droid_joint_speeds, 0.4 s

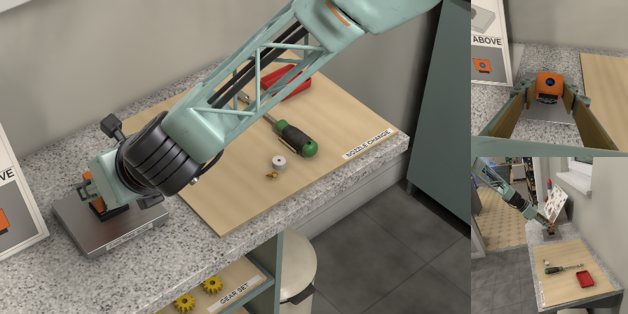R joints 38 54 84 110 -36 112, 726 -787 89, -4 -68 -74, -100 6 0, 55. Torso joints 146. Base. Camera 1123 78 1053, -44 -56 -70, -78 62 -1

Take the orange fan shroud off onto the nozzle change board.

[0.00, -0.12, -0.03, 0.19, -0.06, -0.23, 0.75, 0.000, 0.000, 0.000, 0.000]
